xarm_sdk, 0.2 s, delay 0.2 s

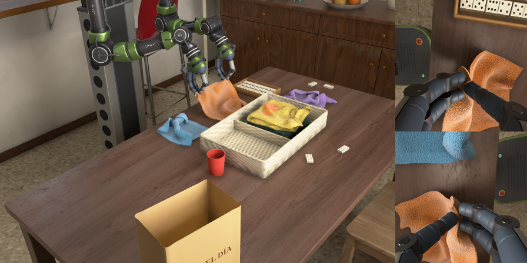R 433 -58 116, 0 0 -100, -100 9 0, 0, tips 0 -12 145, 12 5 147, -12 4 148. L 453 129 115, 0 0 -100, 100 -8 0, 0, tips 0 11 144, 12 -3 146, -12 -2 146. Base. Camera 1375 -1364 864, -51 70 -51, 82 57 -4
right.set_servo_cartesian([432.8, -58.3, 116.3, -179.9, -0.1, -95.0])
right.set_gripper_position(0)
right.move_thumb(0.0, -12.4, 144.7)
right.move_index(11.5, 5.2, 146.9)
right.move_middle(-11.5, 4.0, 147.6)
left.set_servo_cartesian([453.1, 128.6, 115.5, -180.0, 0.0, 85.7])
left.set_gripper_position(0)
left.move_thumb(0.0, 11.2, 144.3)
left.move_index(11.5, -2.9, 145.7)
left.move_middle(-11.5, -1.6, 146.3)
base.move(0.0, 0.0, 0.0)

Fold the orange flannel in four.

right.set_servo_cartesian([426.4, -59.1, 182.7, -179.9, 0.1, -102.3])
right.move_thumb(0.0, 17.3, 126.6)
right.move_index(11.5, -19.8, 132.9)
right.move_middle(-11.5, -22.6, 131.1)
left.set_servo_cartesian([450.9, 130.9, 182.3, -180.0, 0.0, 86.5])
left.move_thumb(0.0, -16.7, 127.5)
left.move_index(11.5, 19.0, 132.7)
left.move_middle(-11.5, 22.1, 132.4)
base.move(0.1, 0.1, 0.0)
